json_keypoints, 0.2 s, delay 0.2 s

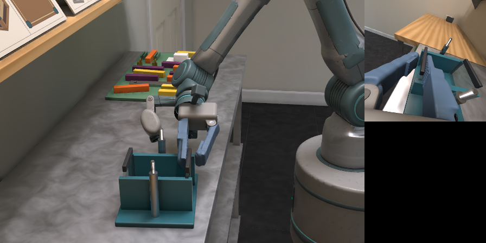R 278 499 91, -36 87 -34, 93 38 0, 16. Base. Camera -118 1296 574, 41 -81 -41, -90 -44 -2
{"arm": {"points": [321.0, 395.1, 132.6, 261.7, 492.7, 91.5, 294.9, 506.2, 91.3]}, "base": [0.0, 0.0, 0.000]}

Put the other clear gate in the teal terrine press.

{"arm": {"points": [325.1, 393.8, 140.4, 265.8, 491.2, 99.0, 299.0, 504.8, 98.9]}}
